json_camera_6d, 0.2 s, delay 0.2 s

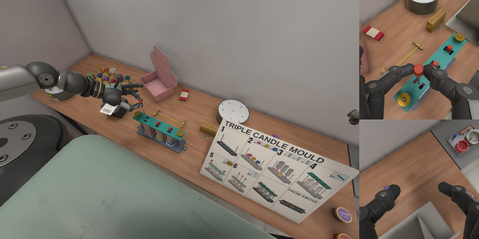R 594 31 459, 52 23 82, 52 67 -52, 52, tips 0 -36 145, 23 103 129, 0 34 146, -23 103 129. L -174 -74 627, 74 20 64, 21 84 -50, 10, tips 0 14 144, 23 -81 144, 0 -14 146, -23 -86 142. Base. Head 29 56. Camera 1532, 0 -56 -83
{"right": {"position": [0.594, 0.031, 0.459], "rotation": [0.672, -0.703, -0.234, 0.523, 0.673, -0.523], "gripper": 0.052, "thumb": [0.000, -0.036, 0.145], "index": [0.023, 0.103, 0.129], "middle": [0.000, 0.034, 0.146], "ring": [-0.023, 0.103, 0.129]}, "left": {"position": [-0.174, -0.074, 0.627], "rotation": [0.635, -0.508, -0.582, 0.209, 0.839, -0.503], "gripper": 0.010, "thumb": [0.000, 0.014, 0.144], "index": [0.023, -0.081, 0.144], "middle": [0.000, -0.014, 0.146], "ring": [-0.023, -0.086, 0.142]}, "base": [0.000, 0.000, 0.000], "head": [0.501, 0.980]}

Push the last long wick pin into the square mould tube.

{"right": {"position": [0.594, 0.031, 0.459], "rotation": [0.672, -0.703, -0.234, 0.523, 0.674, -0.522], "gripper": 0.053, "thumb": [0.000, -0.036, 0.145], "index": [0.023, 0.102, 0.129], "middle": [0.000, 0.034, 0.146], "ring": [-0.023, 0.102, 0.129]}, "left": {"position": [-0.173, -0.066, 0.639], "rotation": [0.635, -0.507, -0.582, 0.208, 0.839, -0.503], "gripper": 0.000, "thumb": [0.000, -0.010, 0.132], "index": [0.023, -0.082, 0.143], "middle": [0.000, 0.022, 0.124], "ring": [-0.023, -0.088, 0.140]}, "base": [0.000, 0.000, 0.000], "head": [0.500, 0.980]}
